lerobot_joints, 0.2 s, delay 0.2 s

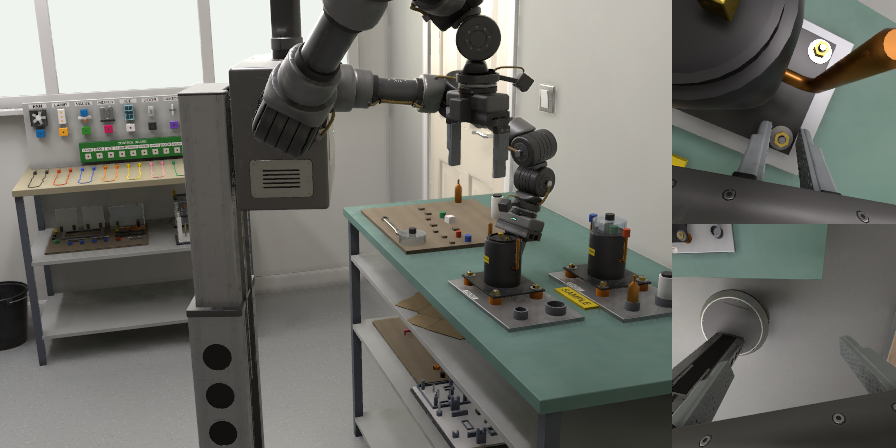R joints -28 139 49 131 -65 36 141, 389 -302 392, 0 0 -100, 50 -87 0, 110. L joints 86 16 -118 68 -64 27 -6, 537 171 49, -30 -17 -94, -50 87 0, 27. Torso joints 832. Base. Camera 202 -1598 666, -4 96 -28, 100 3 -3
{"right_j1.pos": -27.9, "right_j2.pos": 139.3, "right_j3.pos": 48.8, "right_j4.pos": 130.7, "right_j5.pos": -65.0, "right_j6.pos": 36.0, "right_j7.pos": 141.5, "right_grip.pos": 100, "left_j1.pos": 86.3, "left_j2.pos": 16.1, "left_j3.pos": -118.2, "left_j4.pos": 68.0, "left_j5.pos": -63.7, "left_j6.pos": 27.3, "left_j7.pos": -6.3, "left_grip.pos": 24, "t1.pos": 831.6, "forward.pos": 0.0, "left.pos": 0.0, "turn_left.pos": 0.0}

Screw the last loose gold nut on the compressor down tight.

{"right_j1.pos": -27.9, "right_j2.pos": 139.2, "right_j3.pos": 48.8, "right_j4.pos": 130.9, "right_j5.pos": -65.0, "right_j6.pos": 35.9, "right_j7.pos": 141.5, "right_grip.pos": 100, "left_j1.pos": 80.4, "left_j2.pos": 28.4, "left_j3.pos": -104.2, "left_j4.pos": 82.0, "left_j5.pos": -59.3, "left_j6.pos": 10.9, "left_j7.pos": 33.5, "left_grip.pos": 24, "t1.pos": 832.3, "forward.pos": 0.0, "left.pos": 0.0, "turn_left.pos": 0.0}
